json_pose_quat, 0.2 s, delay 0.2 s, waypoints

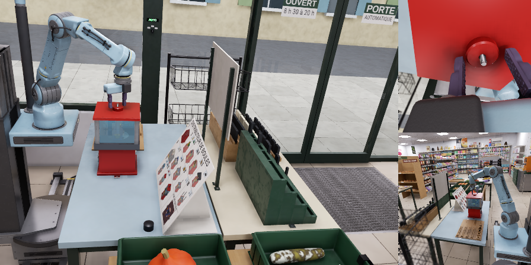R 430 -356 1099, 0 0 -100, -88 -47 0, 52. Base. Camera 423 -1762 1625, 22 88 -42, 98 -20 9
{"arm": {"position": [0.430, -0.356, 1.099], "rotation": [0.001, 0.857, -0.516, 0.003], "gripper": 0.052}, "base": [0.000, 0.000, 0.000]}

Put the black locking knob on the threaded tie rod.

{"arm": {"position": [0.431, -0.356, 1.128], "rotation": [-0.003, 0.857, -0.515, 0.003]}, "base": [0.000, 0.000, 0.001]}
